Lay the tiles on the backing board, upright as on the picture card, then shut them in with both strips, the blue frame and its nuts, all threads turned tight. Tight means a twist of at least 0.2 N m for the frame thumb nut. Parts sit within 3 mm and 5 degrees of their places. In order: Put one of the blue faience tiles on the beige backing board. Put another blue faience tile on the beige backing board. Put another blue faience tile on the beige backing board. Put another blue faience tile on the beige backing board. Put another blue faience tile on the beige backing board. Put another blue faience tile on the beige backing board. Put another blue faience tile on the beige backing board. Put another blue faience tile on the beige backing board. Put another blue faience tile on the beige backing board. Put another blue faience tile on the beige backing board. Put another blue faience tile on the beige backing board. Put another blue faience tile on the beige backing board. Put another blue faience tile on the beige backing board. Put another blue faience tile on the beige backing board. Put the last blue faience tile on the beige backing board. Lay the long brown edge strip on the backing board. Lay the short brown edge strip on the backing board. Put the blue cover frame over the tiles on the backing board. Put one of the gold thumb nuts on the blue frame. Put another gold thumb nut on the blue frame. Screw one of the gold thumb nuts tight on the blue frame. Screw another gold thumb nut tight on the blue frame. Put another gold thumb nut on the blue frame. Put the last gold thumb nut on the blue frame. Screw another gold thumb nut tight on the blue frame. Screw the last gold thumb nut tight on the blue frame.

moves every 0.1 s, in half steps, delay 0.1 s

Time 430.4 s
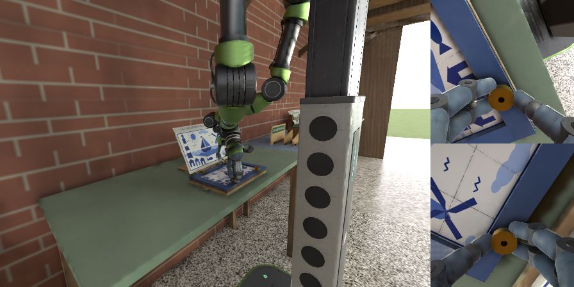C512 R512579504500600500403500523015t500483644i512516646m488515646e567489473 L518579438501600502516502401016t500518644i512485646m488485645e511491374

R498496499500634500500 L503500499497634503500
R498498499500634500500 L502500501497634503500
R500498500499634502500 L500500500499634504500t500491497i500506498m500508498
R500496500499634502500 L501500498499634502500t500492497i500505498m500507498
R500496500499634502500 L501500498501634503500m500506498
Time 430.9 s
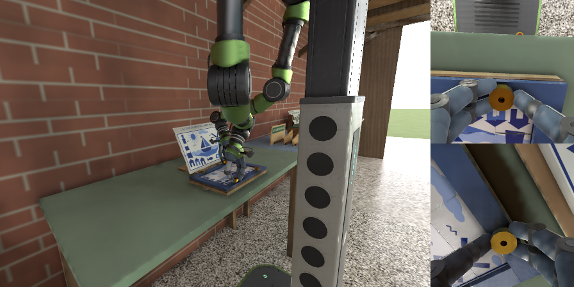C512 R512579504502600500472500596015t500483645i512515646m488515646e571490475 L518579438501600500422501437016t500518645i512486646m488485645e509491373

R500498500499634502500 L500500500501634503500t500493498i500504498
R500498500501634503500 L500500500501634503500
R499496502501636503500 L500500500502636501500t500492498
R499496502501636503500 L500500500504636501500i500505498
R502498501503636503500 L501500498504634499500t500491497
